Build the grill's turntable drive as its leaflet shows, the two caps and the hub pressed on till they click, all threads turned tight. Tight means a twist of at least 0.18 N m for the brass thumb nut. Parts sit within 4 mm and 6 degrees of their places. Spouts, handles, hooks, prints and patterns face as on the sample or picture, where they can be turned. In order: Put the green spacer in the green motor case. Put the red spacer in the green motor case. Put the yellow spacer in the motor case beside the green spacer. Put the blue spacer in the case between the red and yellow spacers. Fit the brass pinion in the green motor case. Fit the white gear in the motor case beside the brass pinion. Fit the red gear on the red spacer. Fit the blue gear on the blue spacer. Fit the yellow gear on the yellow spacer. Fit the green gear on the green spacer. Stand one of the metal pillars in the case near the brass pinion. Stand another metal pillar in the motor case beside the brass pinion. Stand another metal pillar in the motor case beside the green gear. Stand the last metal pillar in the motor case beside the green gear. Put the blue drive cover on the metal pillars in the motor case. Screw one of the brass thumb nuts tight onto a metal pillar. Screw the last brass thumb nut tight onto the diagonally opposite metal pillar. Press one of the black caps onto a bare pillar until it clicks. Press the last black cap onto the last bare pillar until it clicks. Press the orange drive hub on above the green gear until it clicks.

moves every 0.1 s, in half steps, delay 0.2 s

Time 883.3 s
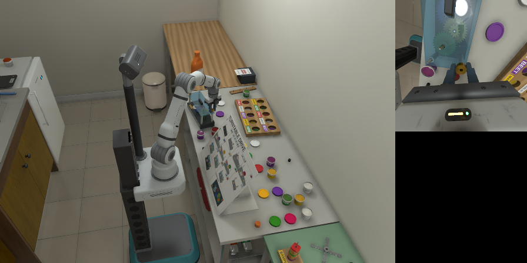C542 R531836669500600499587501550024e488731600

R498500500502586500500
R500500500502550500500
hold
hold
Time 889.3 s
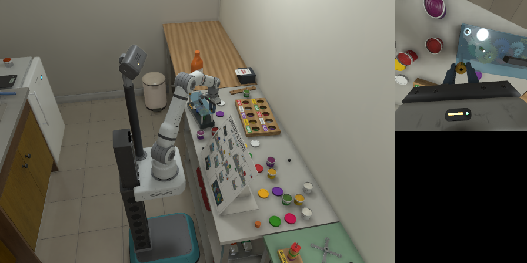C542 R531835669501600499449501586024e488731600

R498500498504614502500
R498500500504588502500
R498500500502560502500
R498500500502544500500
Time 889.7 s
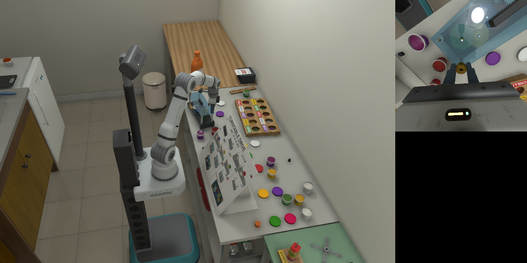C542 R531835669500600499528501596024e488731600

R498500500502540500500
R498500500502540502500
R498500500502544502500
R498500500502570500500
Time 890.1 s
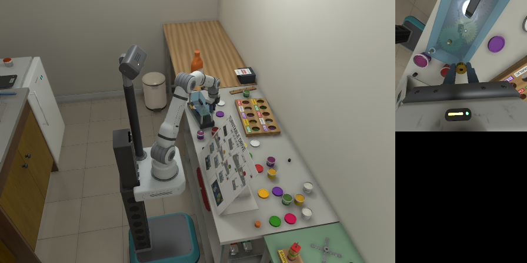C542 R531835669500600499560501580024e488731600

R498500500502598500500
R498500500502614500500
R498500500502616500500
R498500500502602500500
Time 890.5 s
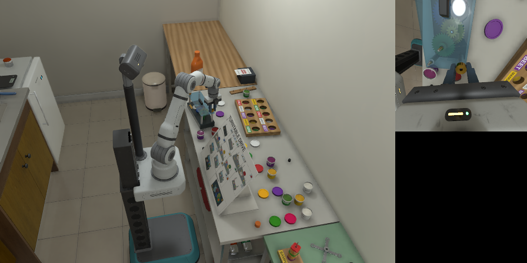C542 R531835669500600499590500544024e488731600

R498500500502580500500
R500500500502546500500
hold
hold
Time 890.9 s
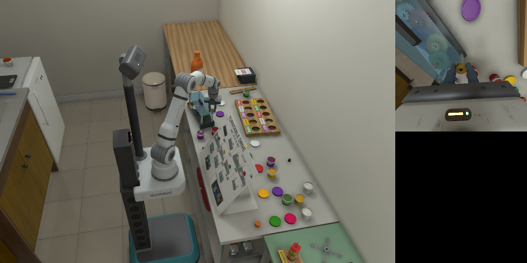C542 R531835669500600499597500476024e488731600

hold
R500500500502470500509
R500500500502438500500
R500500500502406498500
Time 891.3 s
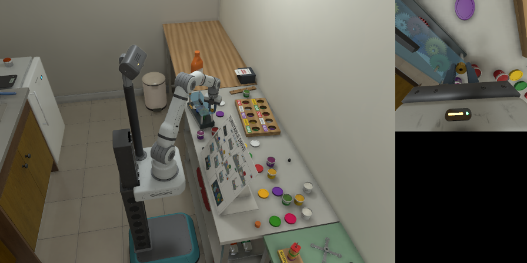C542 R531835669500600499595500468024e488731600

R500500500502386498500
R500498500502374500500
R500498502500372500500
R500500502500372500500
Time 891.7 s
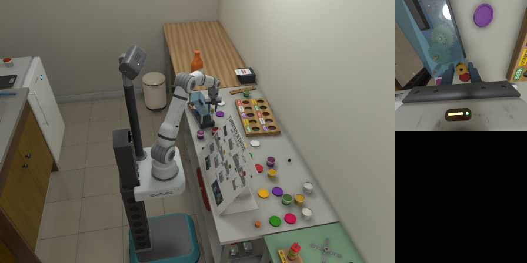C542 R531836669500600500597500525033e488731600

R498500500500372498500
R500500500500372498500
R500498500500372498500
R500500500498372500500
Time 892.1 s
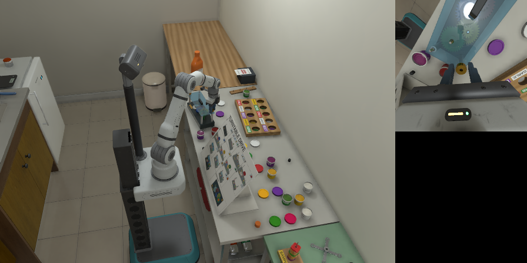C542 R531836669500600500542500591033e488731600

R500500500498372500500
R500500500500372498500
R500498500500372498500
R500498498500370498500
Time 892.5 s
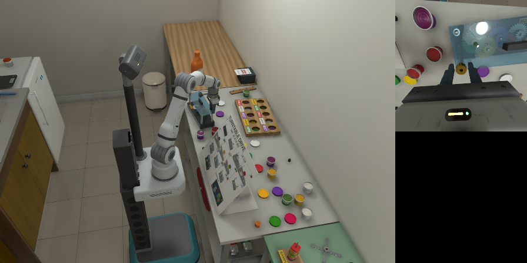C542 R531835669500600500457500590033e488731600

R500498500500370500500
R500500500500372500500
R500500500500372498500
R500500500500372498500
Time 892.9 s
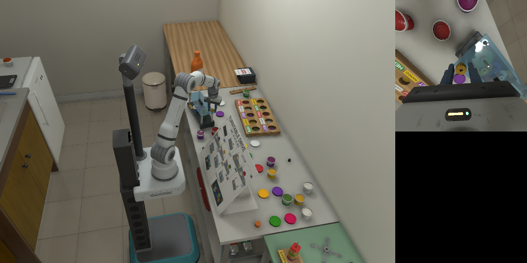C542 R531835669500600500403500523033e488730600

R500498500498372498500
R500500500498372498500
R500500500500372498500
R498500500500372500500
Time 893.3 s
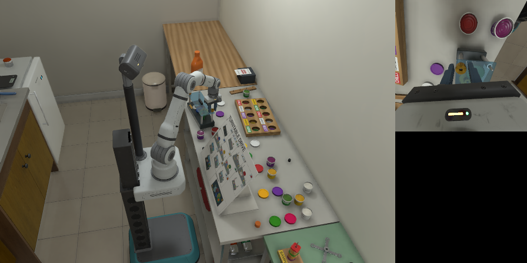C542 R531835669500600500420500440033e488731600

R500498500500372500500
R500500500500372498500
R500500498500376498500
R498498498500392500500
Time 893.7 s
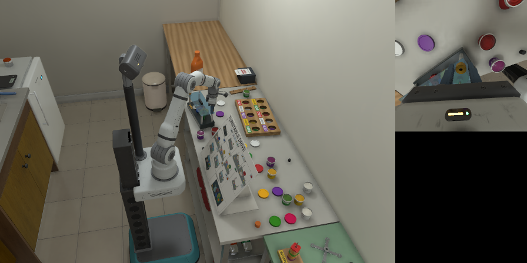C542 R531835669500600500496500400033e488731600

R500498500500414500500
R500500502500450500500
R500500500500480500500
hold
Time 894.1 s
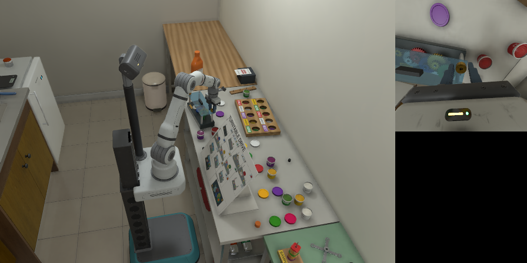C542 R531835669500600500565500424033e488730600

hold
hold
R500500500500528500488
R500500500500558500500
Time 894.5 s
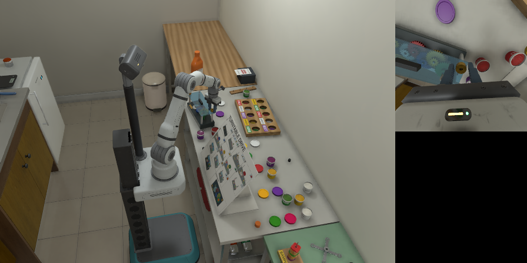C542 R531835669500600500571500430033e488730600

R500500500500588500500
R500500500500606500500
R500500500500616500500
R500500500500618502500
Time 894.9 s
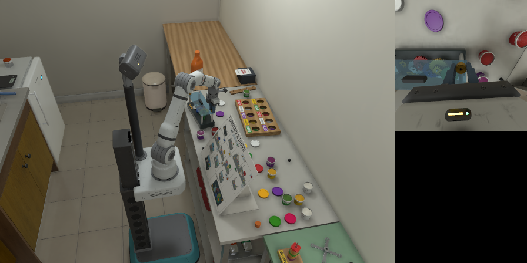C542 R531835669500600500535500406025e488730600

R500500500500620502500
R500500498500620502500
R500500498502620502500
R500500498502618502500
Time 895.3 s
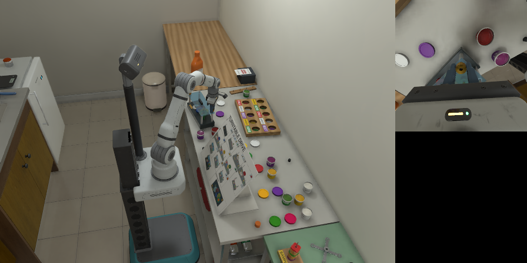C542 R531835669500600500456500410025e488731600

R500500498502620502500
R500500498500614502500
R500500498500590502500
R500500498500560502500
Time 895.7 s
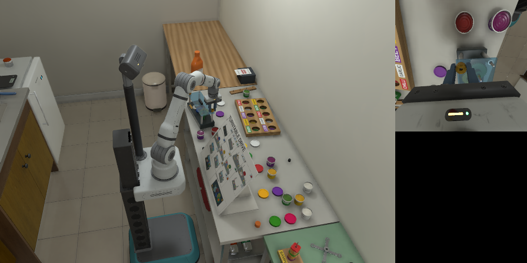C542 R531835669500600500404500471025e488731600

R500500498500544502500
R498500498500540502500
R498500498500540502500
R498500498502544502500
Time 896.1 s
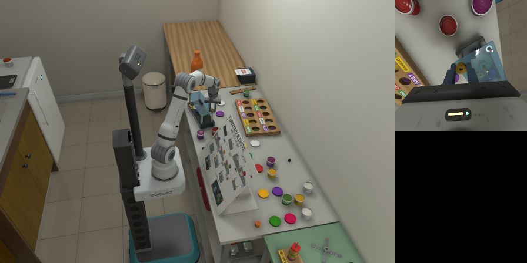C542 R531835669500600500401500513025e488731600

R498500498502568502500
R498500498502598502500
R498500498502614502500
R498500498502618502500
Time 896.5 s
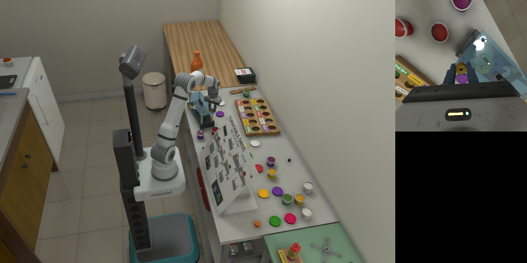C542 R531835669501600500414501551025e488731600

R498500498502620502500
R498500498502620502500
R498500498504620502500
R498500498504618502500
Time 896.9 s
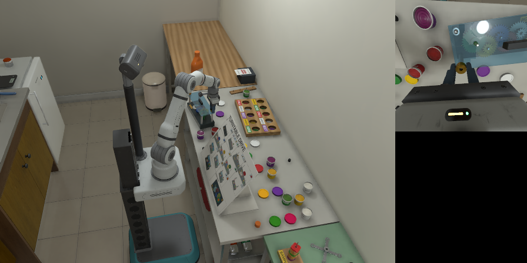C542 R531835669501600499478501598025e488731600

R498500500504618502500
R498500500502620502500
R498500500502620500500
R498500500502620500500
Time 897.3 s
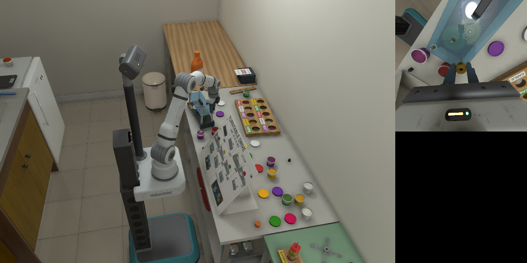C542 R531835669500600499556501583025e488731600

R498500500504618500500
R498500500504614500500
R498500500502584500500
R498500500502550500500
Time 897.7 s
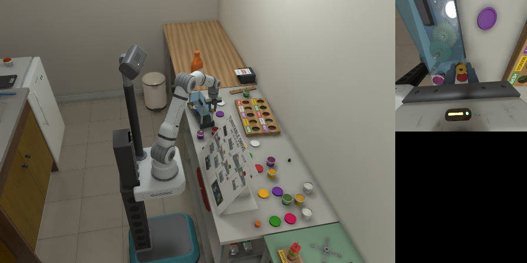C542 R531835669500600499599500515025e488731600

R500500500502528500500
R500500500502522500500
R500500500500522500500
R500500500500522500500
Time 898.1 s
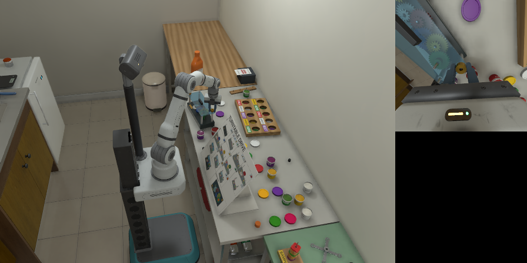C542 R531835669500600500598500480025e488731600

R500500500502514500500
R500500500502506500500
hold
hold
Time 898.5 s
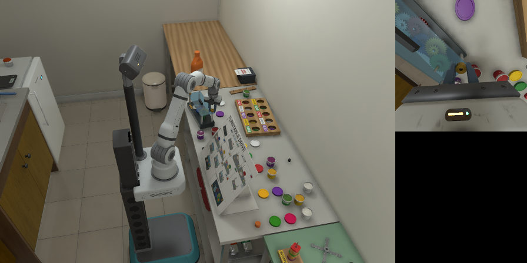C542 R531835669500600500595500469025e488731600

R500500500500470500510
R500500500500438500509
R500500500500404500500
R500500500500386500500
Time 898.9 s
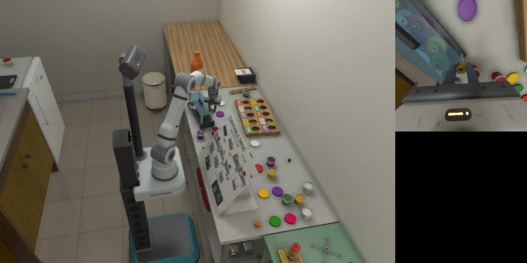C542 R531835669500600499598500480029e488731600

R500498500500374500500
R500498500500372500500
R500500500500372500500
R498500500500372498500
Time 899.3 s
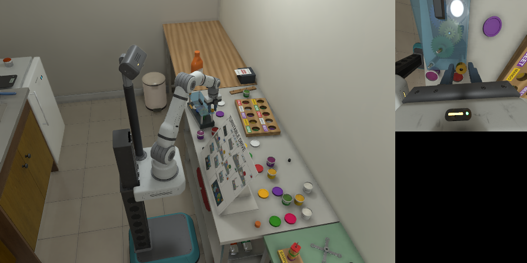C542 R531835669500600500583500555034e488731600

R498500500500372498500
R500498500500372500500
R500500500500372500500
R500500500500372500500
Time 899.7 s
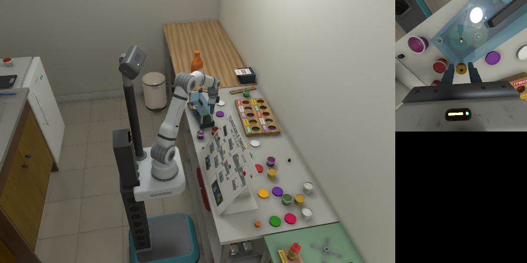C542 R530835669500600500510500599034e488730600

R500500500500372498500
R500498500500372498500
R500498500500372498500
R500500500498372498500
